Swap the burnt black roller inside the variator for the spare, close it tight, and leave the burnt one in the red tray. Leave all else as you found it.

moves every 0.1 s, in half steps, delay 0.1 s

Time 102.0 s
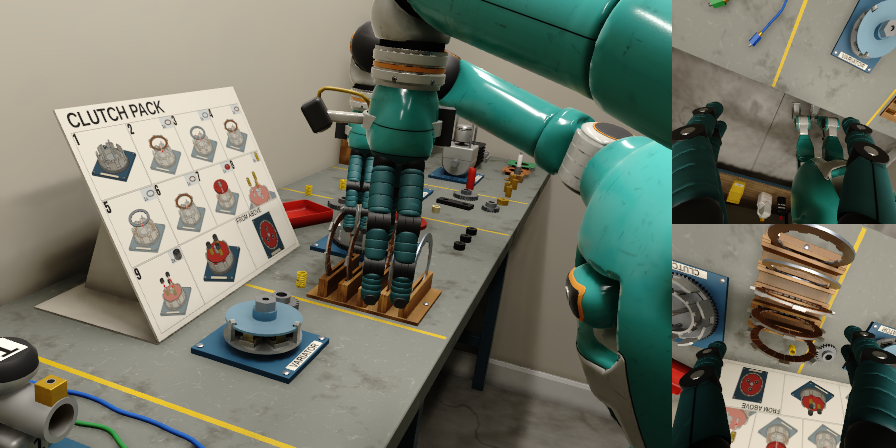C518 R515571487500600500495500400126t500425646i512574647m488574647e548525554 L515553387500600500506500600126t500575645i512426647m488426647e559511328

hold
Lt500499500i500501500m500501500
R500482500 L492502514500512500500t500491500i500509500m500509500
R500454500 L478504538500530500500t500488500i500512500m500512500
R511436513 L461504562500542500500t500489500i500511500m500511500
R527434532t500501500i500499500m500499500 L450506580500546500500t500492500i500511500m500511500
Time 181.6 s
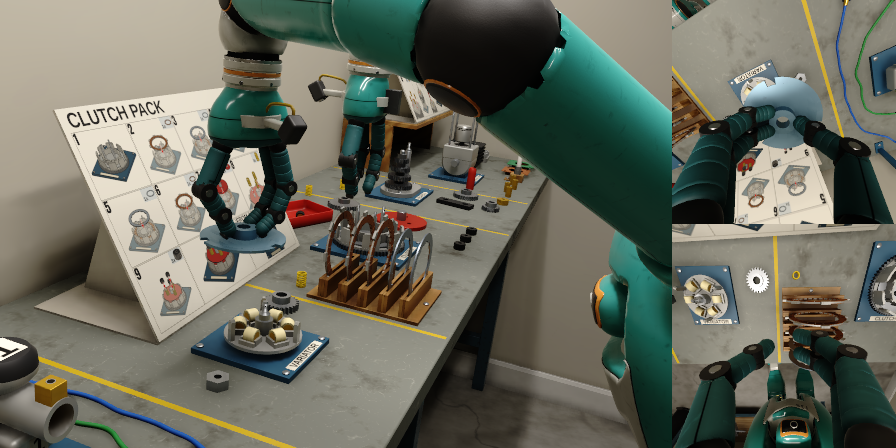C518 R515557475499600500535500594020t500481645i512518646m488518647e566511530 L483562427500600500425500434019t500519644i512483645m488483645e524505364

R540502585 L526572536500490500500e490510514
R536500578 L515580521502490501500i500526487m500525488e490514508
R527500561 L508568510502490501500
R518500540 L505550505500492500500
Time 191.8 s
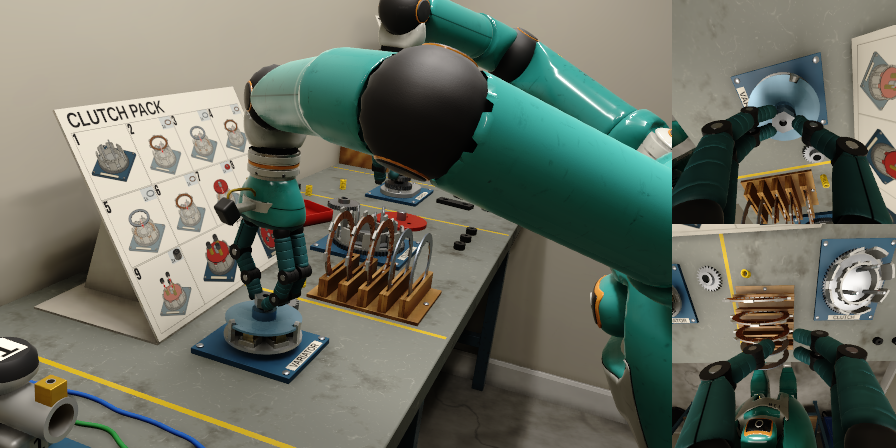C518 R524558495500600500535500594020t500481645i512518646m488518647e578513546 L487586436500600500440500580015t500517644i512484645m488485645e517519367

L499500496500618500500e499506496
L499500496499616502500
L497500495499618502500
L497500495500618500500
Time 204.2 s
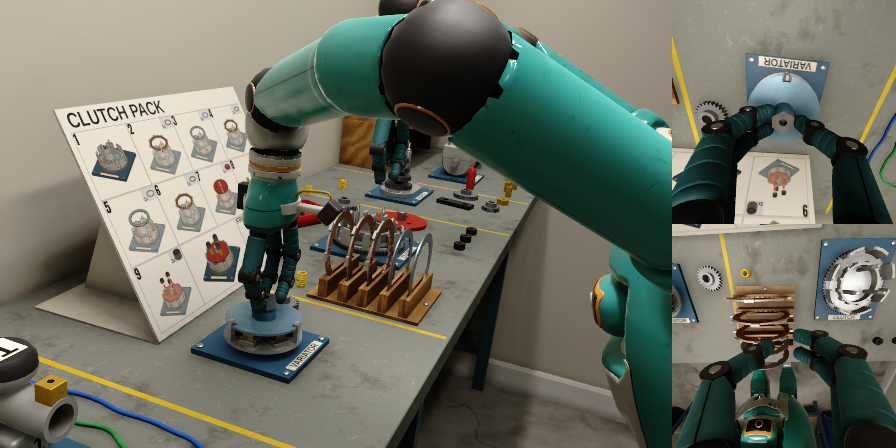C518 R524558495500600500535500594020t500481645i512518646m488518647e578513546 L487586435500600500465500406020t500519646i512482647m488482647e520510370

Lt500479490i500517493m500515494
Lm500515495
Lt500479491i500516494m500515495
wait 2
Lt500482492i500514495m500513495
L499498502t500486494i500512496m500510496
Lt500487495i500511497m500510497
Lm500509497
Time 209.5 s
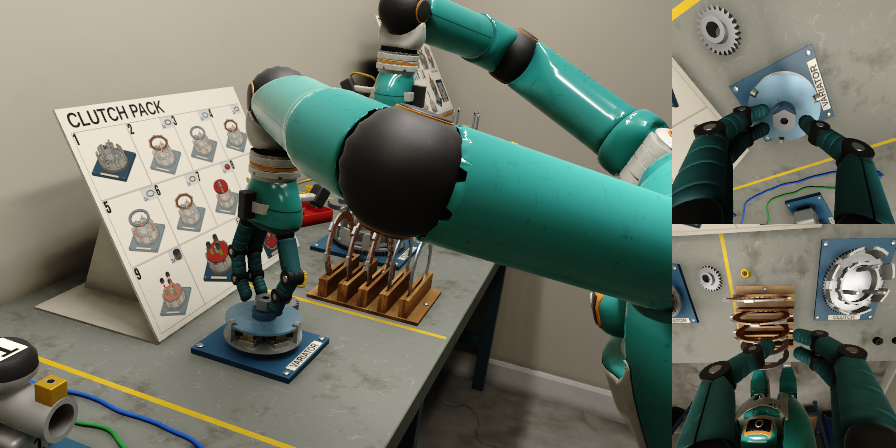C518 R524558495500600500535500594020t500481645i512518646m488518647e578513546 L487587436499600500563501422032t500525646i512476647m488476646e514528365

hold
L500500500500452500500e501490504
L500500500500402500500
L499498502500384500500
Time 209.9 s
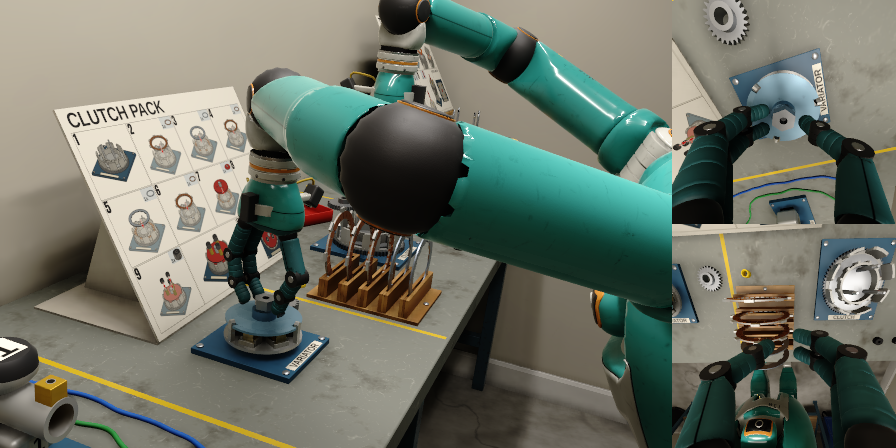C518 R524557495500600500535500594020t500481645i512518646m488518647e578513546 L487587435499600500586501449032t500525646i512476647m488476646e515527365

L500500500500384500500e504488501
L500500500500384500500
L500500500500384500500
L500498500502384501500e504486501
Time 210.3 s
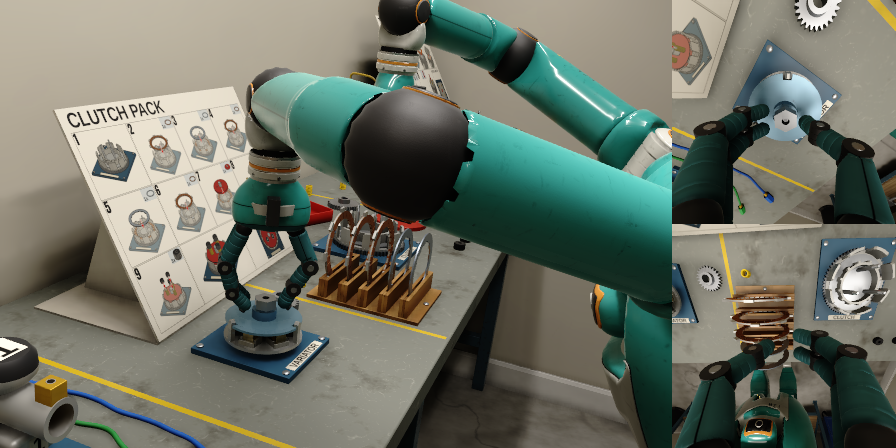C518 R524558495500600500534500594020t500481645i512518646m488518647e578513546 L487587435500600499594500534032t500525646i512476647m488476646e515525366

L502500501502382501500
L502500501500384500500
L500500500500384500500e503486505
L498500499500384500500
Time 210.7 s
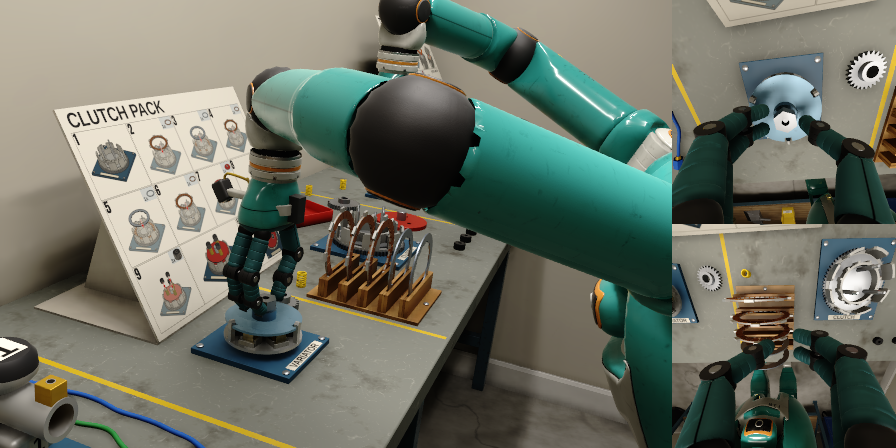C518 R524558495500600500535500594020t500481645i512518646m488518647e578513546 L487587435500600500533500594032t500525646i512476647m488476646e516522366

L500500500500384500500
L500502500500384500500e505484505
L499500502500384500500
L502498501500382500500
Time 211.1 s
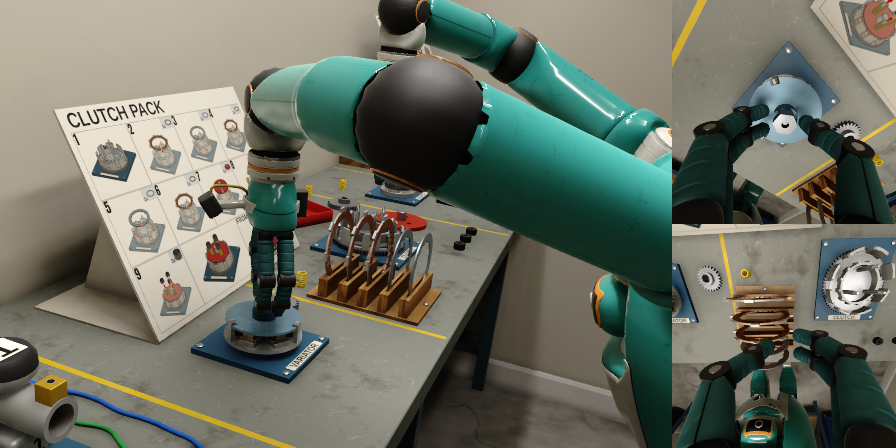C518 R524558495500600500535500594020t500481645i512518646m488518647e578513546 L487587435500600500449501586032t500525646i512476647m488476646e517519367

L500500500500382500500
L500500500500384500500
L500500500500384500500e506480508
L500500500500384500500
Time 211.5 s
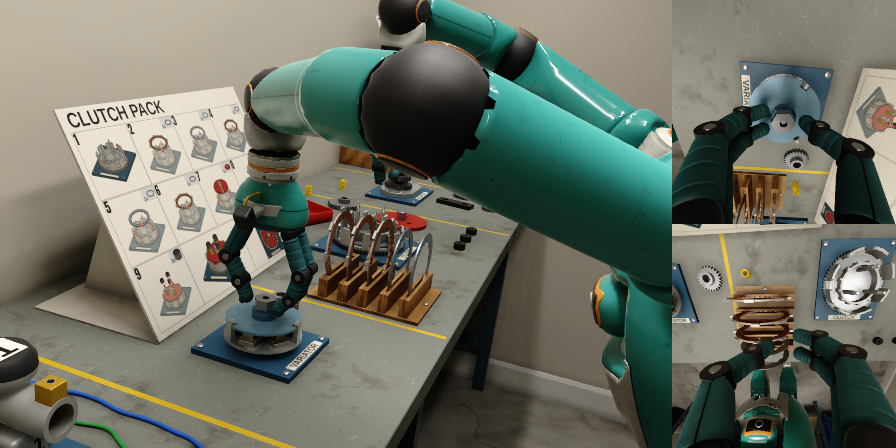C518 R524558495500600500535500594020t500481645i512518646m488518647e578513546 L487587435500600500401500515032t500525646i512476647m488476646e518516368

L500498500500384500500
L500500500500384500500
L500500500500382500500t500499500i500501500
L502500501500382500500t500493498i500505499m500504499e509480506
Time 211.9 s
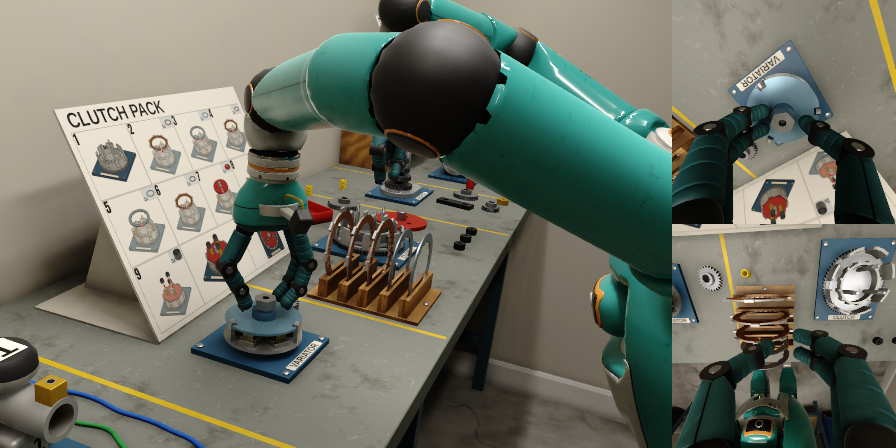C518 R524558495500600500535500594020t500481645i512518646m488518647e578513546 L487587435500600500426500433032t500525646i512476647m488476646e519513369

L500500500500392500500t500496500i500504500m500503500
L500500500500432500500t500495500i500505500m500504500
L500500500t500497501i500504501m500504501
Li500504500m500504500
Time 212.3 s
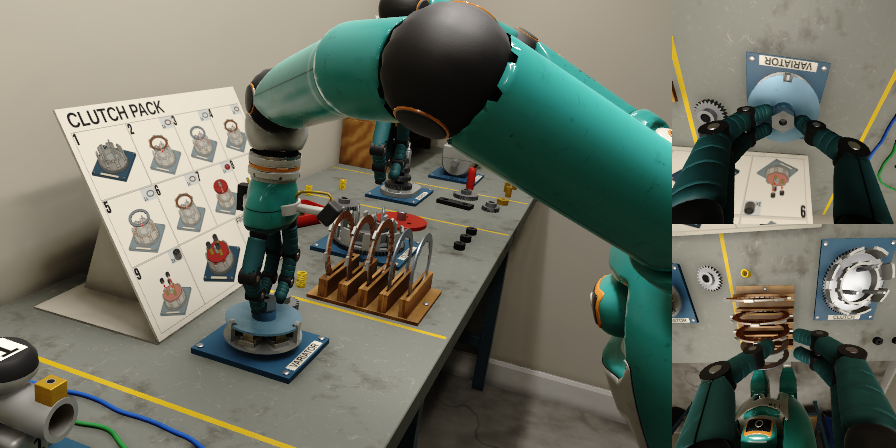C518 R524558495500600500535500594020t500481645i512518646m488518647e578513546 L487587435500600500469500405022t500519645i512481647m488480646e520510370

Lt500494498i500505498m500504499
Lt500484493i500512495m500510496
Lt500483492i500513495m500511495
Lt500486494i500511496m500510496
Lt500485494i500512496m500511497
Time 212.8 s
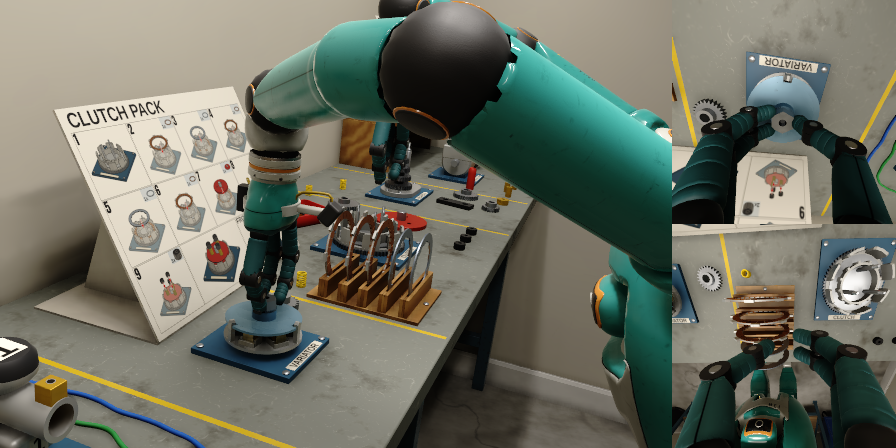C518 R524558495500600500535500594020t500481645i512518646m488518647e578513546 L487587435500600500469500405016t500517645i512483646m488483646e520511370

hold
Lt500484494i500513496
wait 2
L499498502500548500500t500486494i500510496m500509496
L499500502500596500500t500488495i500509497m500508497
L500500500500614500500t500489496i500508498m500507498e495512495
L500500500500616500500i500508497
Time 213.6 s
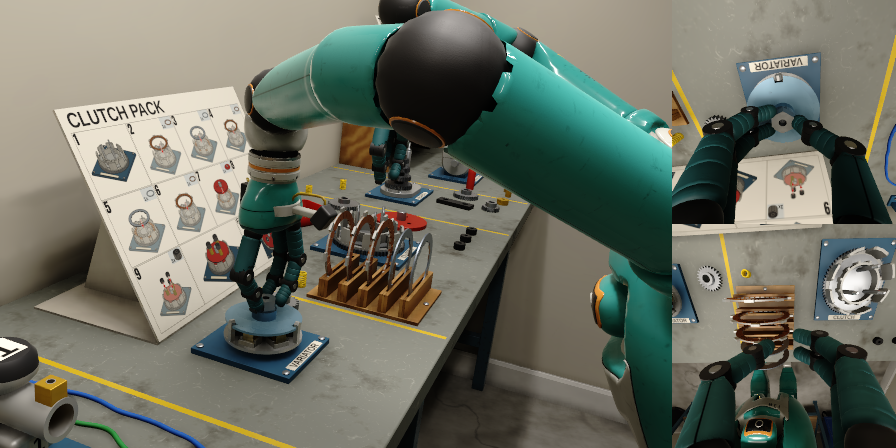C518 R524558495500600500535500594020t500481645i512518646m488518647e578513546 L487587435500600500430500429016t500517645i512484646m488483646e519513369

L500500500500618500500
L500500500500618500500t500490496i500507497
L501500498500616500500i500506498m500506498
L501500498500616500500t500491497e497510497
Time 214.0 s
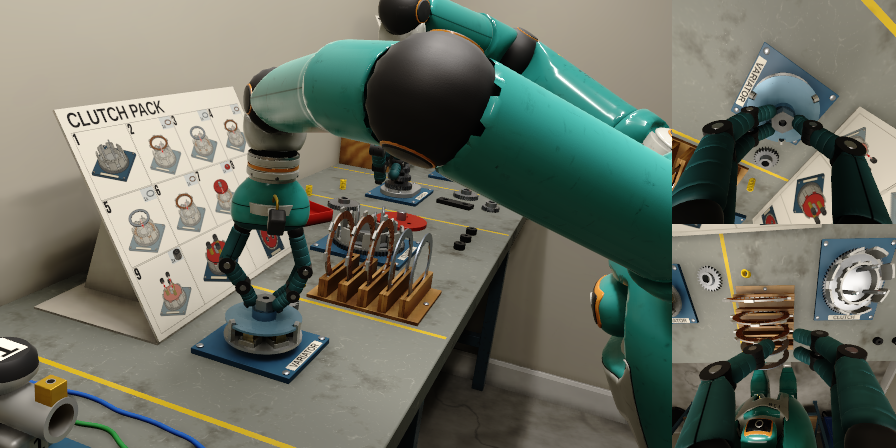C518 R524558495500600500535500594020t500481645i512518646m488518647e578513546 L487587436501600500400500510017t500517645i512484646m488483646e517517367

L501500498500616500500
L501500498499616502500
L501500496499616502500
L501500496498616499500i500505498e497510497
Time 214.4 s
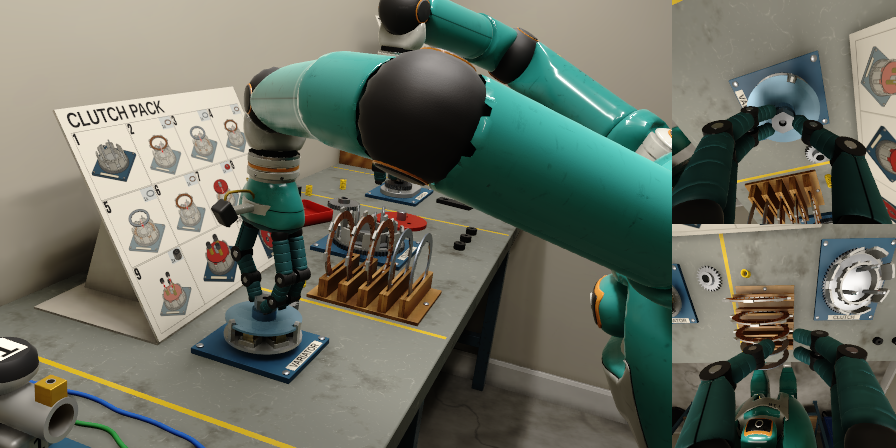C518 R524558495500600500535500594020t500481645i512518646m488518647e578513546 L487587436500600500444500583017t500517646i512484646m488483646e517520367

L499500496498618499500t500491496m500505498
L499500496500618500500t500492497i500504499m500504499
L499500496500616500500i500503499e497512495
L499500496500616500500t500490496i500504499m500505498
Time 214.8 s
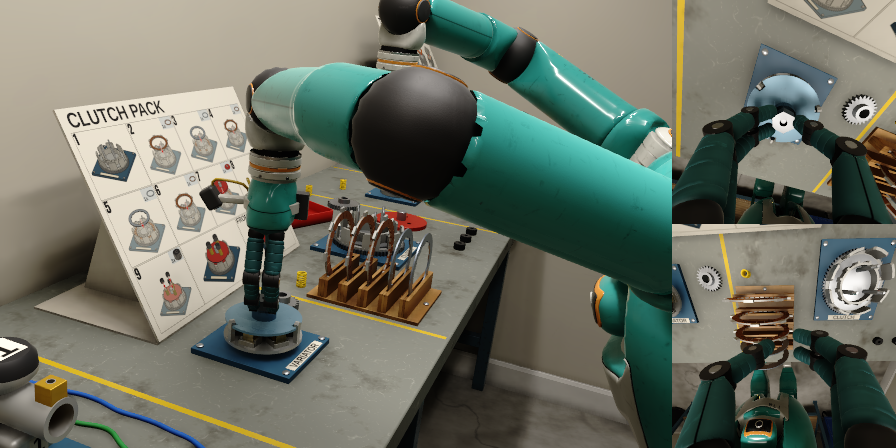C518 R524558495500600500535500594020t500481645i512518646m488518647e578513546 L487587436500600500529500596017t500518646i512484646m488483646e516523366

L499500498498616499500t500488495i500505498e499508498
L497500495498616501500
L497500495499616502500m500505498
L497500495500616500500t500487495i500506498m500507498e499506496
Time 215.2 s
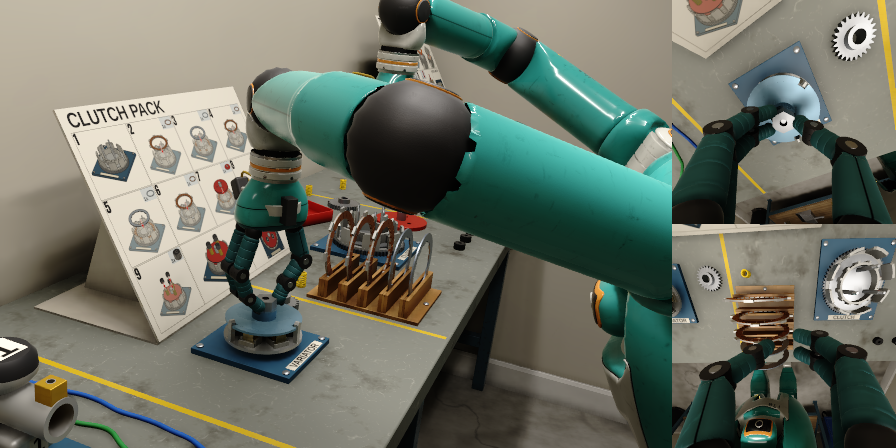C518 R524558495500600500535500594020t500481645i512518646m488518647e578513546 L487587436500600500587500549017t500518645i512484646m488483646e515524366

L497500497500618500500t500486495i500507498
L497500497500618500500t500486494i500508497m500508497
L497500497500616500500
L497500497499608502500t500490496i500506498m500506498e498506499
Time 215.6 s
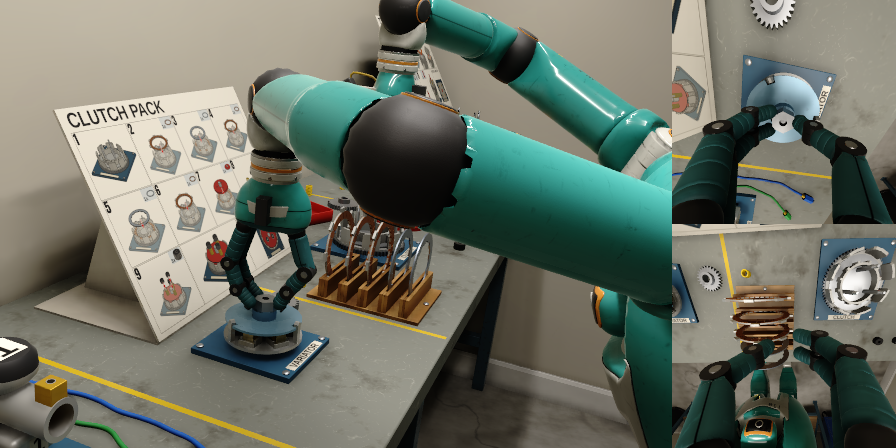C518 R524558495500600500534500594020t500481645i512518646m488518647e578513546 L487587436500600501589500454017t500517645i512484646m488483646e515528365

L497500497499568502500t500497499i500502499m500502499
Lt500501500i500499500m500499500
Lt500502500i500498500m500498500
L496500499t500503500i500497500m500497500
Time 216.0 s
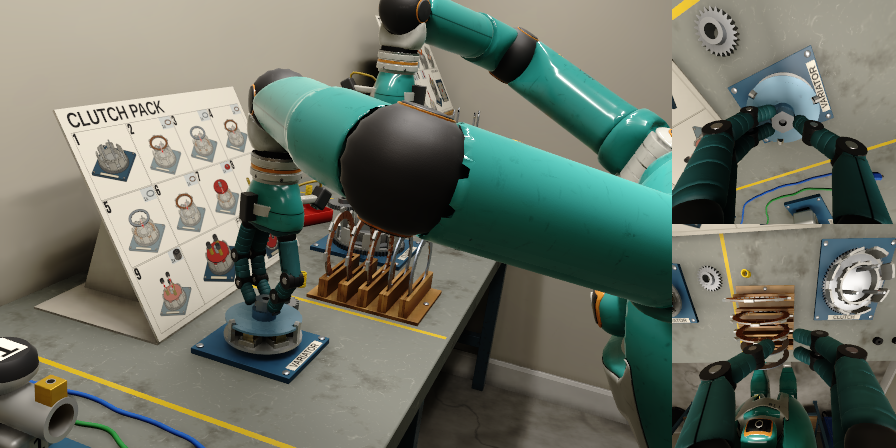C518 R524558495500600500535500594020t500481645i512518646m488518647e578513546 L487587436500600501563501422019t500519645i512483646m488482646e515528365

Lt500504500i500496500m500496500
Lt500506500i500495500m500496500
L500500500500500500500t500504500m500497500
Lm500498500
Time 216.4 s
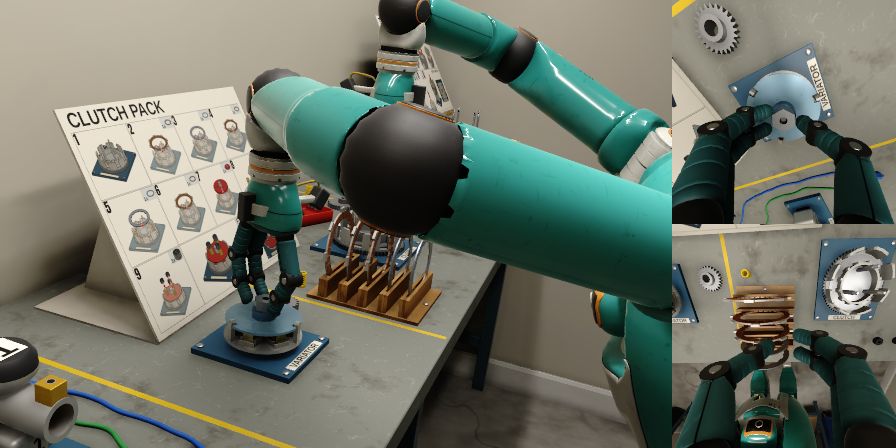C518 R524558495500600500534500594020t500481645i512518646m488518647e578513546 L487587435499600501563501423029t500524645i512478646m488478646e515528365

hold
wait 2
L500500500500452500500m500499500
L500500500500402500500
L500500500500384500500e503486503
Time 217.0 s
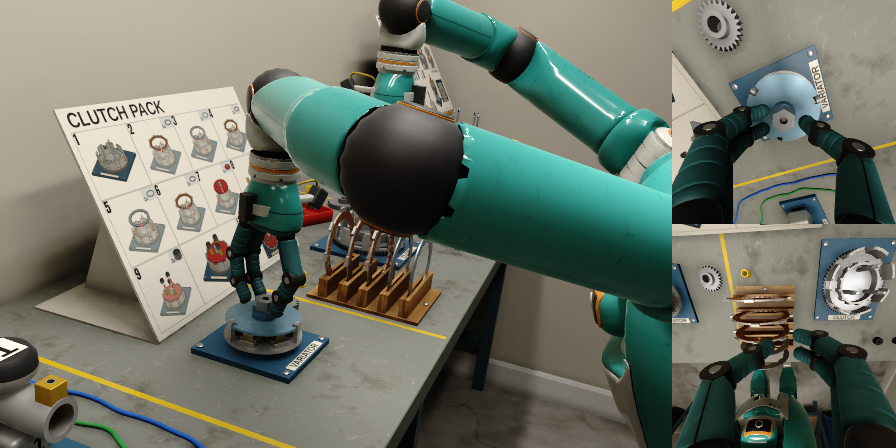C518 R524558495500600500535500594020t500481645i512518646m488518647e578513546 L487587435499600500580501441032t500525645i512476647m488476646e515527365

L500500500500384500500
L500498500500384500500
L499500502500382500500
L499500502502382501500e503486503
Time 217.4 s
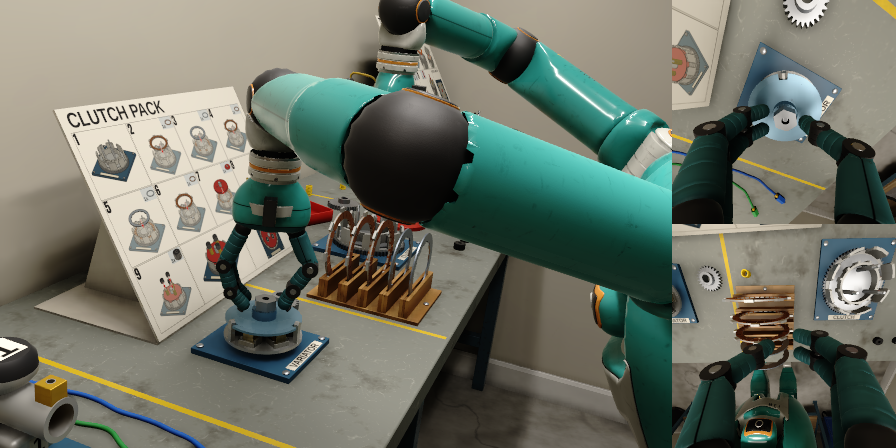C518 R524558495500600500535500594020t500481645i512518646m488518647e578513546 L487587435500600499597500524032t500525645i512476647m488476646e515525366

L502500501502384501500
L502498499500384500500
L500500500500384500500e503488505
R500500500 L500502500500384500500
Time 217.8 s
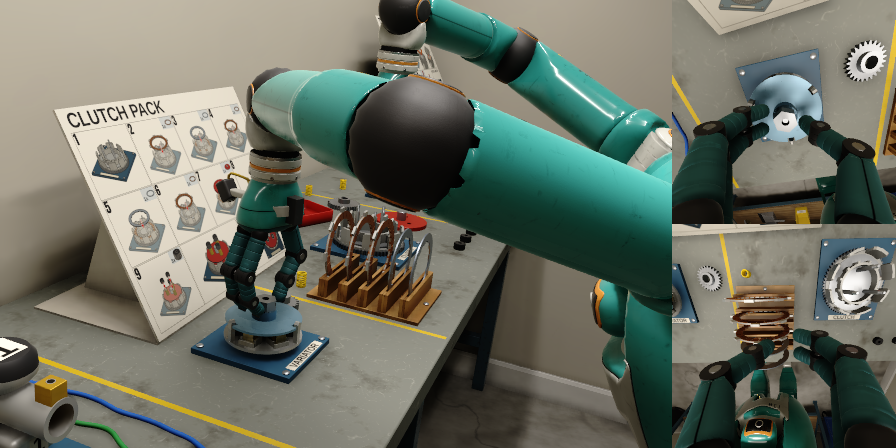C518 R524558495500600500535500594020t500481645i512518646m488518647e578513546 L487587435500600500543500590032t500525645i512476647m488476646e516522366

L500500500500384500500
L500500500500382500500e505484503
L500500500500382500500
L500498500500384500500
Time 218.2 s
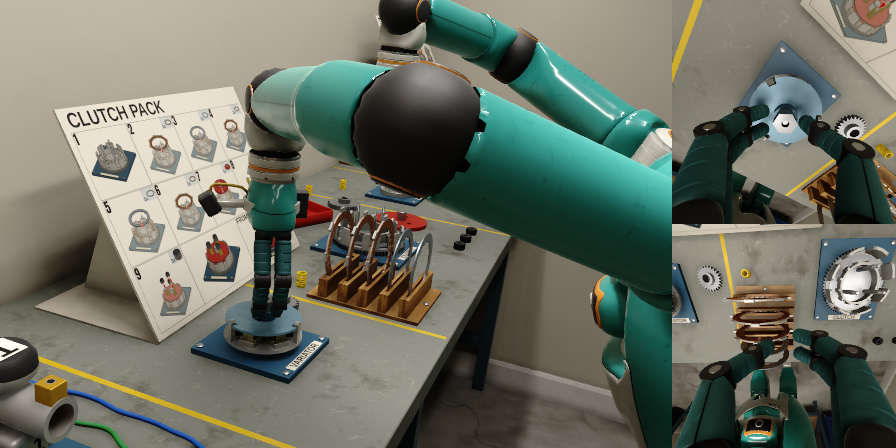C518 R524558495500600500535500594020t500481645i512518646m488518647e578513546 L487587435500600500457500590032t500525645i512476647m488476646e517519367

L499500502500384500500
L500500500500384500500e505484505
L500500500500384500500
L500500500500382500500
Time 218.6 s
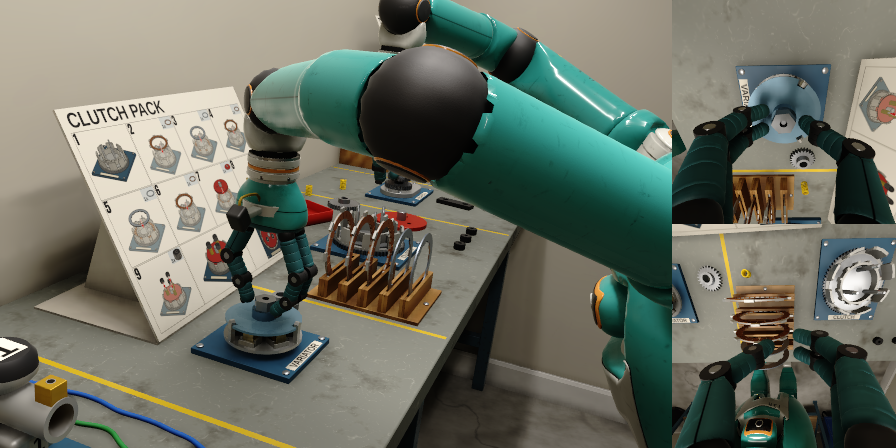C518 R524557495500600500535500594020t500481645i512518646m488518647e578513546 L487587435500600500403500525032t500525645i512476647m488476646e518516368

L500502500500382500500e507482504
L500500500500384500500
L502498501500384500500t500498500i500503500m500503500
L500500500500382500500t500493498i500506499m500505499
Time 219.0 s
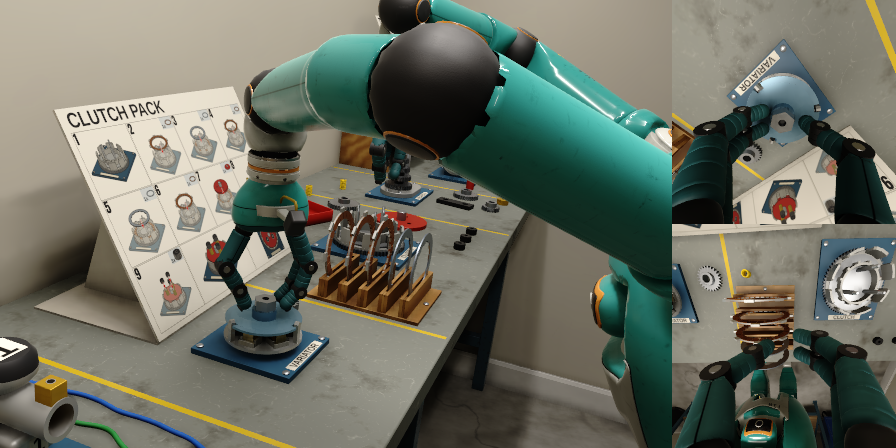C518 R524558495500600500535500594020t500481645i512518646m488518647e578513546 L487587435500600500419500441032t500525645i512476647m488476646e519513369

L500500500500392500500t500497500i500503500m500502500e508480508
L500500500500432500500t500496500i500504500m500504500
L500500500500476500500t500497501i500504501
L500500500i500504500m500504500
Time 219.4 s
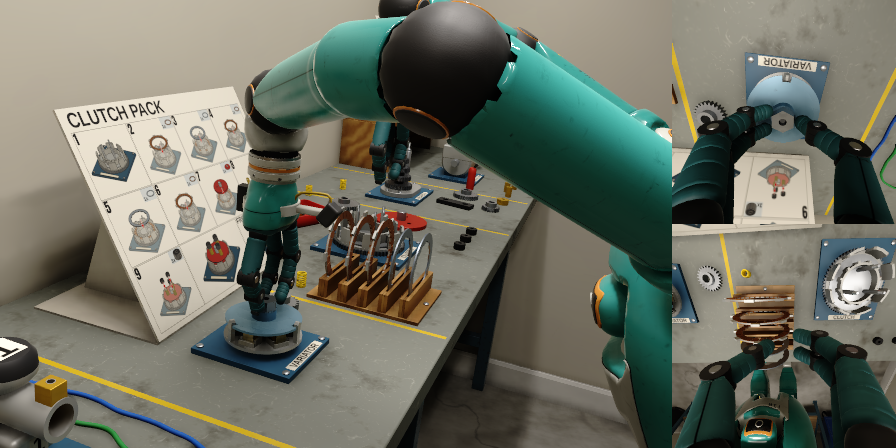C518 R524558495500600500535500594020t500481645i512518646m488518647e578513546 L487587436500600500470500405023t500520645i512481646m488480646e520510370

Lt500501500i500502500m500504500
Li500500499m500504500
Lt500497499i500503499m500501500
Lt500482493i500514495m500511496
Lt500472487i500522491m500519492
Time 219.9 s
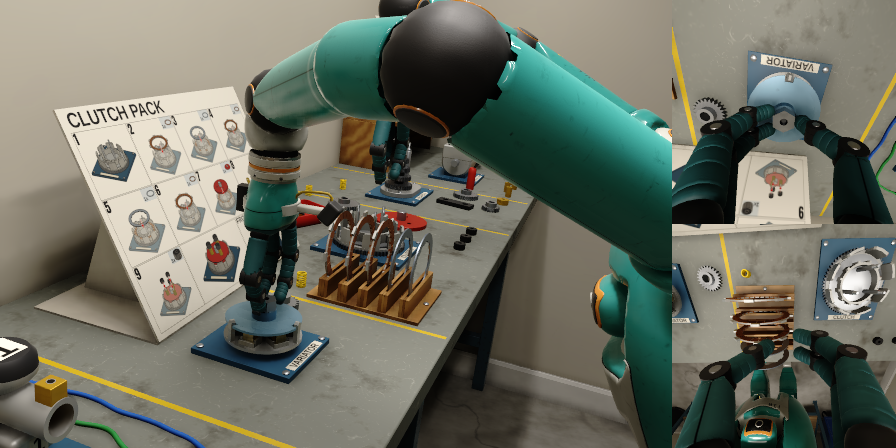C518 R524558495500600500535500594020t500481645i512518646m488518647e578513546 L487587436500600500470500405018t500518645i512483646m488483646e520510370

Li500522491m500519491
Lt500475487m500519491
Lt500475487i500522491m500519492
Lt500474487i500522490
Lt500474486i500523490m500519492
hold
Lt500473485m500520491
Li500524489
Lt500472485m500521491
Lt500471484i500525488m500522490
hold
Lt500470483i500526488
Lm500523489
Lt500469482i500527487
L499498502500524500500
L499498502500570500500t500468481i500528486m500524488
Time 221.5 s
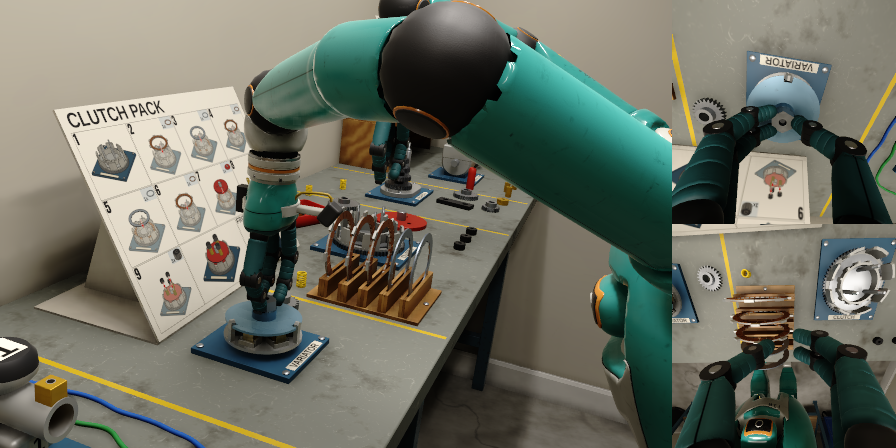C518 R524558495500600500535500594020t500481645i512518646m488518647e578513546 L487587435500600500468500405014t500516644i512484646m488485645e520511370

L499498502500602500500
L500498500500612500500
L502498501500614500500e495512495
L502498501500614500500
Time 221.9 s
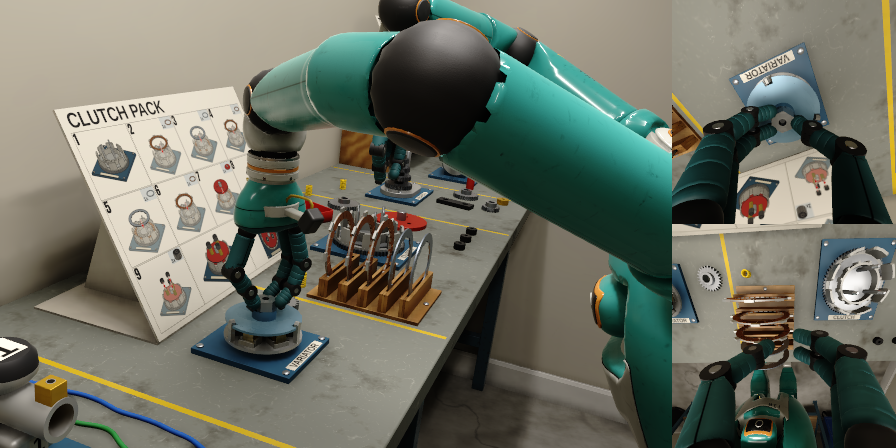C518 R524558495500600500535500594020t500481645i512518646m488518647e578513546 L486587436501600500412501453014t500516644i512484646m488485645e518515368

L502498501500612500500
L501498498500612500500
L501498498500614500500e497510495
L501498498500614500500
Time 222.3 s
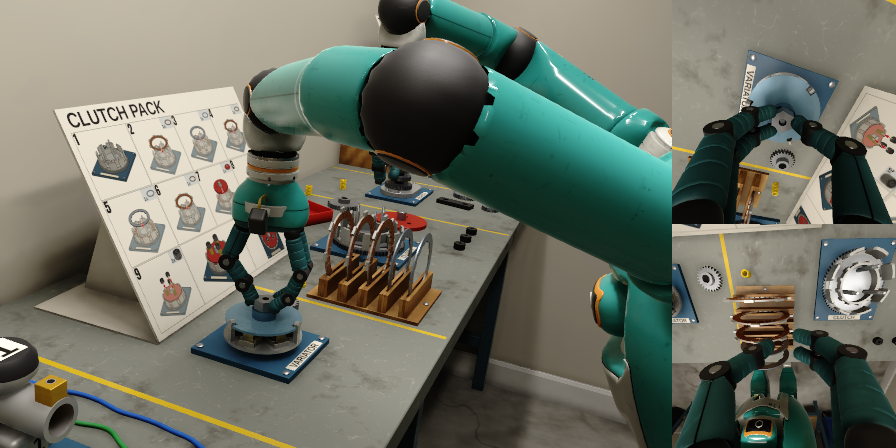C518 R524558495500600500535500594020t500481645i512518646m488518647e578513546 L487587436501600500406501535014t500516644i512484646m488485645e517518368

L501498496499614502500
L499498496500612500500
L499498496500612500500e499506496
L499498496500614500500
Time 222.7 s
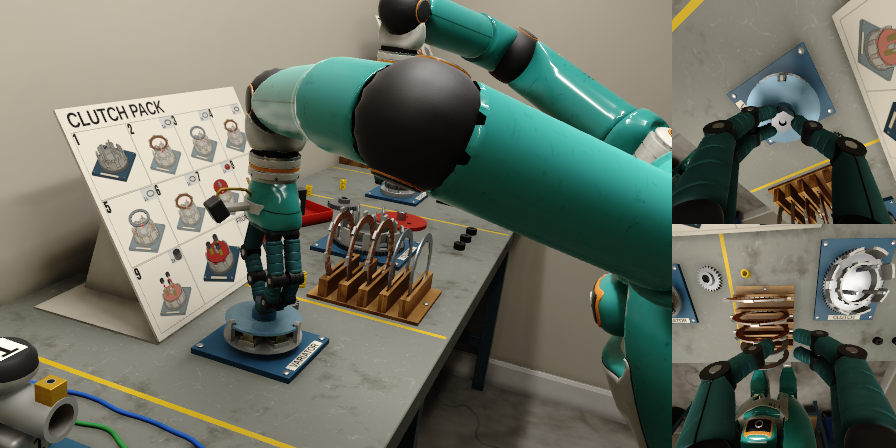C518 R524558495500600500535500594020t500481645i512518646m488518647e578513546 L487587436501600500465501594014t500516644i512484646m488485645e516521367

L497498495499614502500
L497498495500612500500
L497498495500612500500
L497498495500614500500e499506496
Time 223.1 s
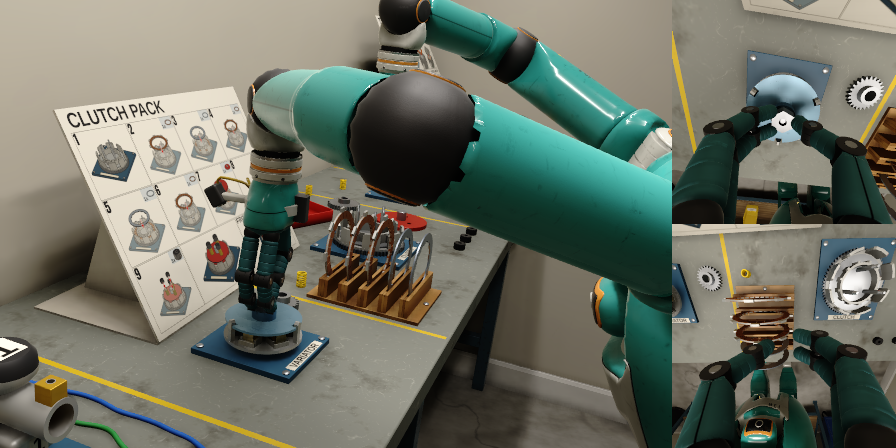C518 R524558495500600500535500594020t500481645i512518646m488518647e578513546 L487587436500600500548500588014t500516644i512485646m488485645e515524366

L495498497500614500500
L495498497500612500500
L495498497499612502500
L495498497499614502500e499506498
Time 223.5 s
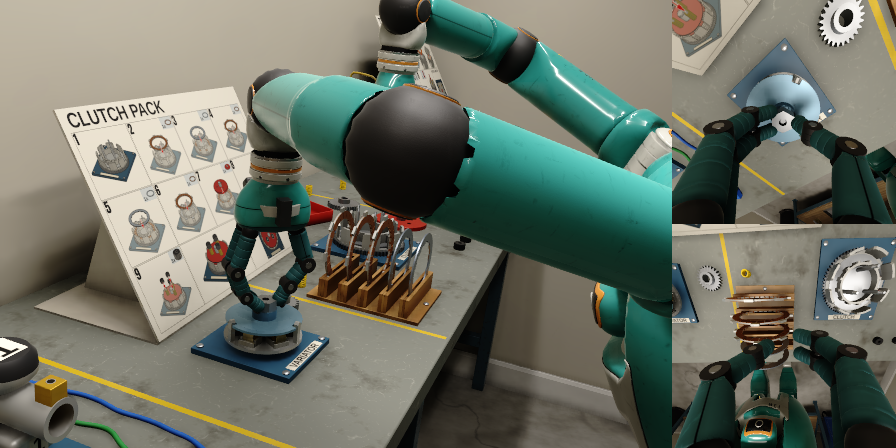C518 R524558495500600500534500594020t500481645i512518646m488518647e578513546 L487587436500600500598500521014t500516644i512485646m488486645e515526366

L494498498500588500500
L494498498500542500500
Lm500522489
hold
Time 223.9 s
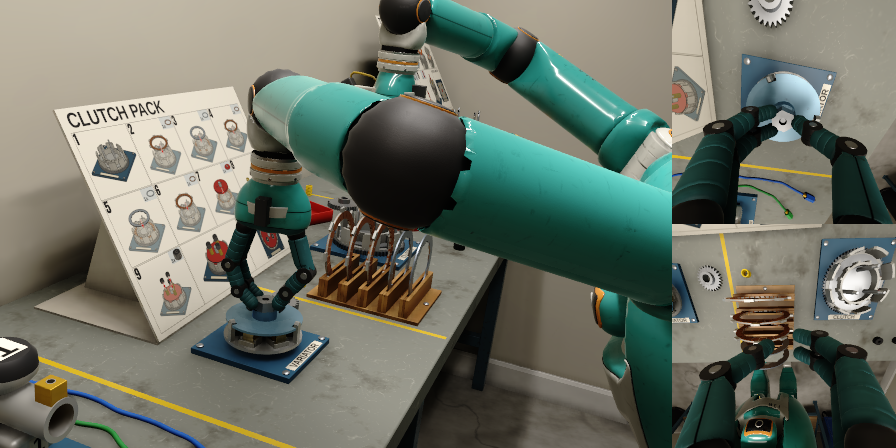C518 R524558495500600500534500594020t500481645i512518646m488518647e578513546 L487587435500600500596500471014t500517644i512484646m488486645e515527365

L496498501
Lt500482492i500514494m500511495
Lt500501500i500501500m500501500
Lt500501500i500499500m500498500
Lt500502500i500497500m500497500
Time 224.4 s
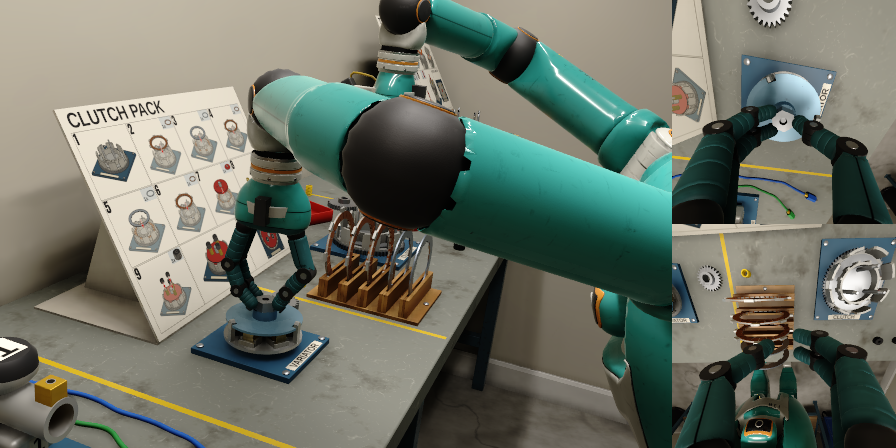C518 R524558495500600500535500594020t500481645i512518646m488518647e578513546 L487587436500600500596500471018t500519645i512484646m488485646e515527365

Lt500502500i500496500m500496500
Lt500505499i500492500m500492500
Lt500506499
Lt500505500
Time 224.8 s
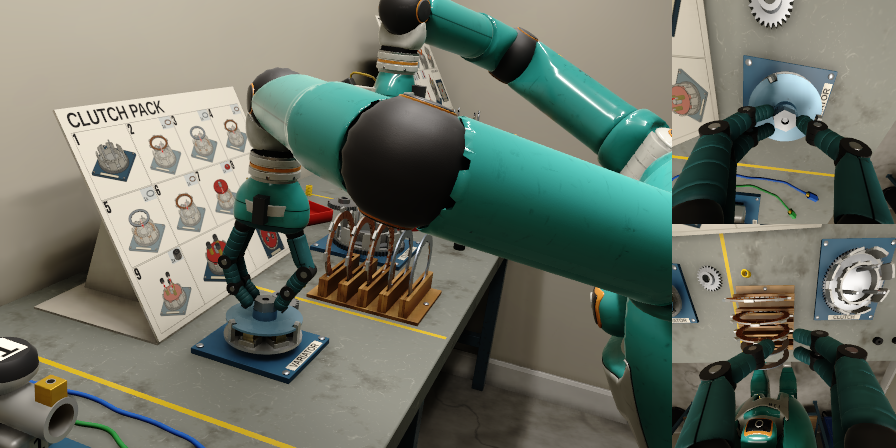C518 R524558495500600500535500594020t500481645i512518646m488518647e578513546 L487587436499600500596501471028t500524645i512478646m488479646e515527365

Lt500501501m500497501
hold
L500482500t500505500i500494500m500493500
L502452499t500505500m500494500
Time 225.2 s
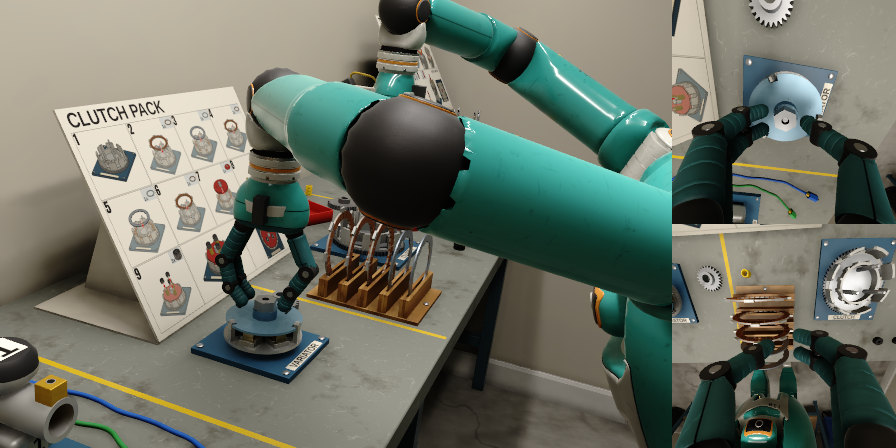C518 R524558495500600500535500594020t500481645i512518646m488518647e578513546 L487587436499600500596500471034t500526645i512475646m488475647e515526366

L509428488
L521418468
L532422448e527462451
L542434434
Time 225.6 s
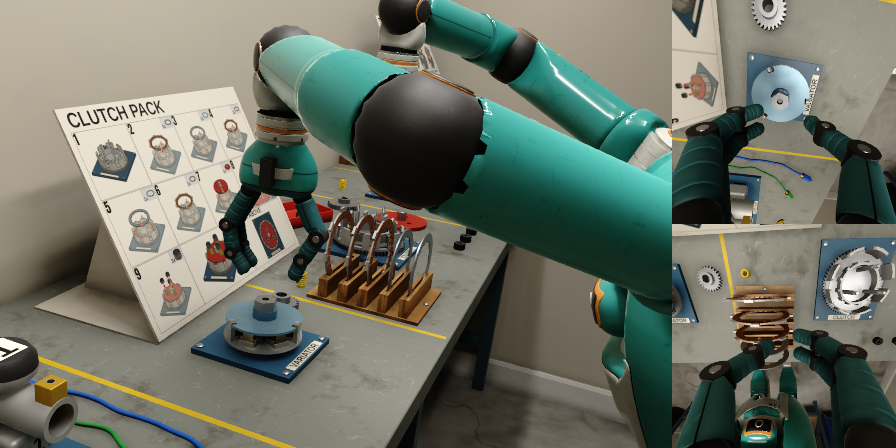C518 R524558495500600500535500594020t500481645i512518646m488518647e578513546 L490571431499600500596501471044t500531645i512469646m488470646e519519359

L542448434
L535460447501500498500
L521474466
L508490486
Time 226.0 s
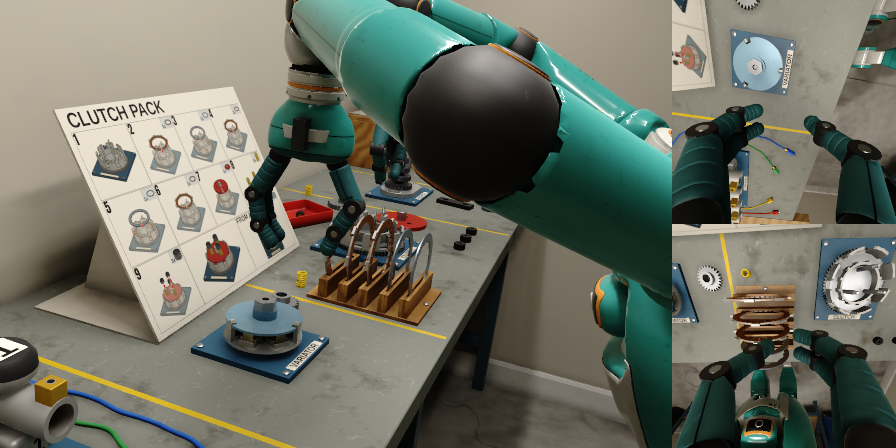C518 R524558495500600500534500594020t500481645i512518646m488518647e578513546 L497560418499600501596501471044t500531645i512469646m488470646e524516348

hold
hold
hold
hold
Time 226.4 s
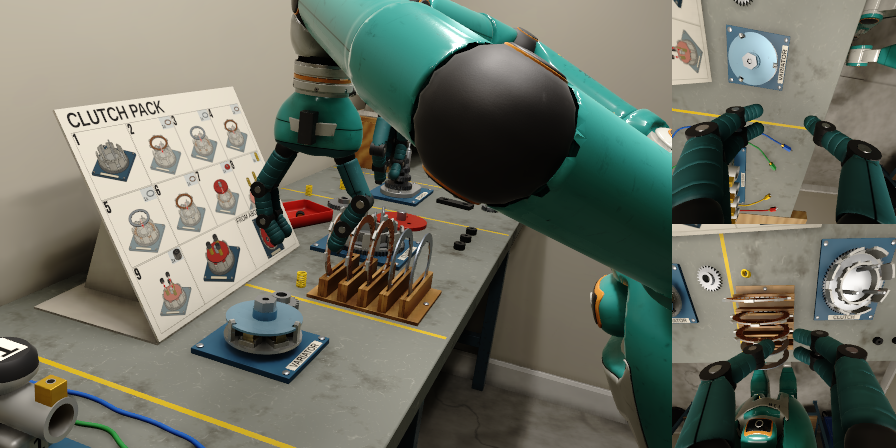C518 R524558495500600500535500594020t500481645i512518646m488518647e578513546 L498559417500600500596500471044t500531645i512469646m488470646e524516348

L500502500
hold
hold
L501500498
hold
